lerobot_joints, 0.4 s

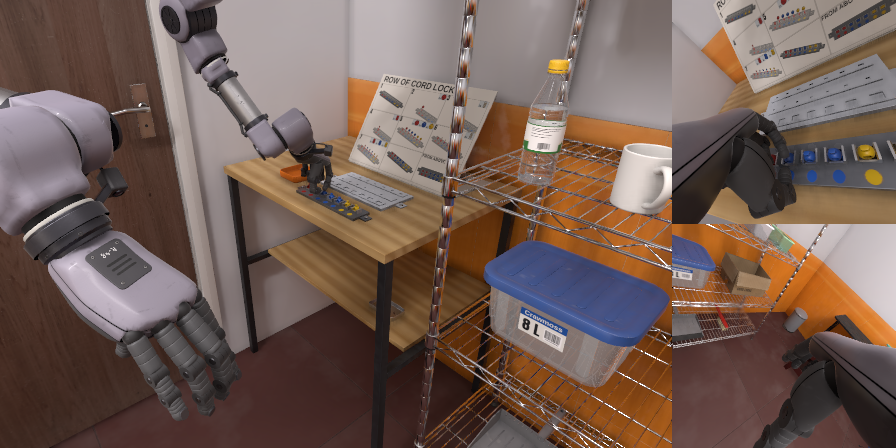R joints -58 0 137 0 -42 0, 167 -270 969, 0 0 -100, 100 0 0, 96, tips 15 -12 123, 26 105 124, 5 106 125, -16 106 122, -40 102 103. L joints -56 18 95 -34 -52 129, 8 474 828, 1 1 -100, 0 -100 -1, 4, tips 16 -33 108, 22 -62 113, 5 -43 74, -11 -40 66, -27 -38 59. Torso joints 638. Base. Camera 423 -503 1273, -32 83 -45, 94 35 -1
{"right_j1.pos": -57.9, "right_j2.pos": 0.0, "right_j3.pos": 137.1, "right_j4.pos": 0.0, "right_j5.pos": -42.3, "right_j6.pos": 0.0, "right_grip.pos": 100, "right_thumb_x.pos": 15.0, "right_thumb_y.pos": -12.1, "right_thumb_z.pos": 123.1, "right_index_x.pos": 25.9, "right_index_y.pos": 105.4, "right_index_z.pos": 124.4, "right_middle_x.pos": 5.0, "right_middle_y.pos": 106.4, "right_middle_z.pos": 125.3, "right_ring_x.pos": -16.1, "right_ring_y.pos": 106.2, "right_ring_z.pos": 121.7, "right_little_x.pos": -39.7, "right_little_y.pos": 102.0, "right_little_z.pos": 103.2, "left_j1.pos": -56.2, "left_j2.pos": 17.6, "left_j3.pos": 94.6, "left_j4.pos": -34.3, "left_j5.pos": -52.3, "left_j6.pos": 129.1, "left_grip.pos": 4, "left_thumb_x.pos": 15.6, "left_thumb_y.pos": -33.5, "left_thumb_z.pos": 108.0, "left_index_x.pos": 22.2, "left_index_y.pos": -62.3, "left_index_z.pos": 113.4, "left_middle_x.pos": 5.0, "left_middle_y.pos": -43.4, "left_middle_z.pos": 74.0, "left_ring_x.pos": -11.3, "left_ring_y.pos": -40.0, "left_ring_z.pos": 65.9, "left_little_x.pos": -27.1, "left_little_y.pos": -37.9, "left_little_z.pos": 59.2, "t1.pos": 637.9, "forward.pos": 0.0, "left.pos": 0.0, "turn_left.pos": 0.0}

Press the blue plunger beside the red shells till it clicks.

{"right_j1.pos": -57.9, "right_j2.pos": -0.1, "right_j3.pos": 137.1, "right_j4.pos": 0.0, "right_j5.pos": -42.3, "right_j6.pos": 0.0, "right_grip.pos": 100, "right_thumb_x.pos": 15.0, "right_thumb_y.pos": -12.0, "right_thumb_z.pos": 123.1, "right_index_x.pos": 25.9, "right_index_y.pos": 105.4, "right_index_z.pos": 124.4, "right_middle_x.pos": 5.0, "right_middle_y.pos": 106.3, "right_middle_z.pos": 125.3, "right_ring_x.pos": -16.1, "right_ring_y.pos": 106.2, "right_ring_z.pos": 121.8, "right_little_x.pos": -39.7, "right_little_y.pos": 102.0, "right_little_z.pos": 103.2, "left_j1.pos": -57.1, "left_j2.pos": 18.2, "left_j3.pos": 96.1, "left_j4.pos": -33.2, "left_j5.pos": -52.9, "left_j6.pos": 128.6, "left_grip.pos": 7, "left_thumb_x.pos": 15.6, "left_thumb_y.pos": -33.0, "left_thumb_z.pos": 108.0, "left_index_x.pos": 22.3, "left_index_y.pos": -65.3, "left_index_z.pos": 113.3, "left_middle_x.pos": 5.0, "left_middle_y.pos": -43.4, "left_middle_z.pos": 74.1, "left_ring_x.pos": -11.4, "left_ring_y.pos": -40.4, "left_ring_z.pos": 66.0, "left_little_x.pos": -27.4, "left_little_y.pos": -37.6, "left_little_z.pos": 58.5, "t1.pos": 637.9, "forward.pos": 0.0, "left.pos": 0.1, "turn_left.pos": 0.0}
